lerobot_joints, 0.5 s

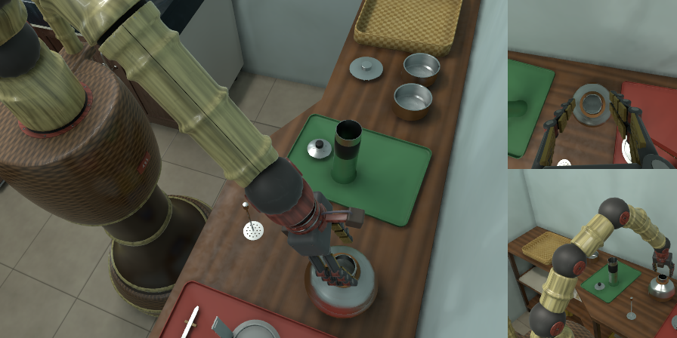R joints 16 34 21 84 27 20 132, 760 -159 193, 40 5 -91, 14 -99 1, 72. Torso joints 350. Base. Camera 766 -427 930, -27 47 -84, 94 31 -13
{"j1.pos": 15.7, "j2.pos": 34.3, "j3.pos": 21.5, "j4.pos": 83.6, "j5.pos": 27.5, "j6.pos": 20.1, "j7.pos": 131.8, "grip.pos": 55, "t1.pos": 349.8, "forward.pos": 0.0, "left.pos": 0.0, "turn_left.pos": 0.0}

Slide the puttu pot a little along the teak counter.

{"j1.pos": 15.8, "j2.pos": 34.3, "j3.pos": 22.2, "j4.pos": 83.4, "j5.pos": 29.5, "j6.pos": 19.7, "j7.pos": 129.9, "grip.pos": 50, "t1.pos": 349.8, "forward.pos": 0.0, "left.pos": -0.1, "turn_left.pos": 0.0}
